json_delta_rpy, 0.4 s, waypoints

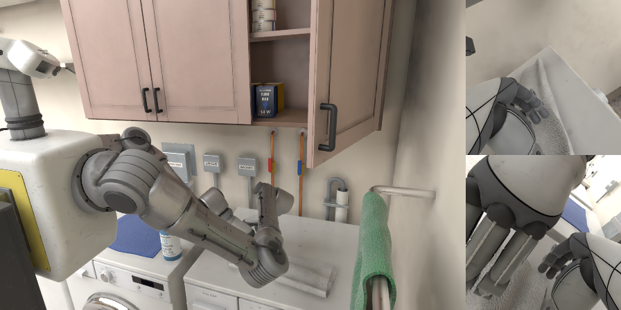R 590 -299 50, 0 3 -100, 7 100 3, 56, tips 13 15 134, 25 87 135, 7 87 135, -11 87 131. L 491 -298 66, -1 -2 -100, -4 100 -2, 56, tips 13 -15 134, 25 -86 135, 7 -87 135, -11 -87 131. Camera -328 -644 754, 87 38 -32, 39 -92 -5

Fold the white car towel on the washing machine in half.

{"right": {"position": {"x": 0.0, "y": 0.2, "z": -29.7}, "rotation": {"roll": -0.1, "pitch": -0.1, "yaw": 0.1}, "thumb": {"thumb_x": -0.4, "thumb_y": -0.4, "thumb_z": 0.2}, "index": {"index_x": 0.0, "index_y": 0.1, "index_z": 0.0}, "middle": {"middle_x": 0.1, "middle_y": 0.3, "middle_z": 0.0}}, "left": {"position": {"x": -0.6, "y": 0.2, "z": -32.8}, "rotation": {"roll": 0.1, "pitch": -0.2, "yaw": 0.4}, "grip": 0.53, "thumb": {"thumb_x": 0.3, "thumb_y": -0.1, "thumb_z": 0.0}, "index": {"index_x": 0.0, "index_y": -0.3, "index_z": 0.0}, "middle": {"middle_x": 0.1, "middle_y": -0.3, "middle_z": 0.0}, "ring": {"ring_x": 0.0, "ring_y": -0.4, "ring_z": -0.5}}}
